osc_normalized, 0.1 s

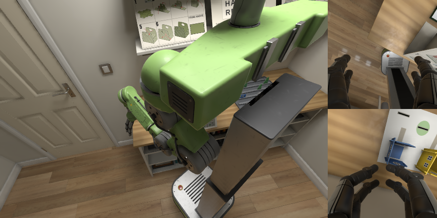R 581 -364 118, 0 2 -100, 13 99 2, 14, tips 19 -15 146, 18 15 147, -18 14 147, -18 -15 146. L 405 219 219, 0 0 -100, 0 -100 0, 126, tips 18 74 147, 18 -74 147, -18 -74 147, -18 74 147. Base. Camera -165 368 932, 59 -36 -73, -60 -79 -10

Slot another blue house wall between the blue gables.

[-0.065, -0.133, -0.012, 0.000, -0.001, 0.110, 0.78, 0.000, 0.000, 0.000, 0.000, 0.000, 0.000, 0.000, 0.000, 0.000, 0.000, 0.000, 0.000, 0.000, 0.000, 0.000, 0.000, 0.000, 0.000, -1.00, 0.000, 0.000, 0.000, 0.000, 0.000, 0.000, 0.000, 0.000, 0.000, 0.000, 0.000, 0.000, 0.000, 0.000, 0.000]
